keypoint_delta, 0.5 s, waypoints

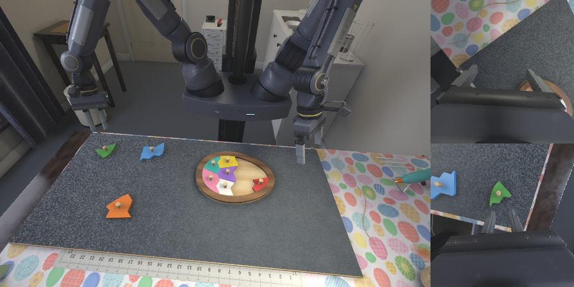R -416 501 577, 8 95 -31, -97 0 -23, 30. L 314 465 444, 26 93 -25, -69 0 -72, 110. Base. Camera 593, 2 71 71, 100 -3 0

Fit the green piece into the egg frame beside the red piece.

R500500500500499500500499500 L587493499537501498488500535 B500500500
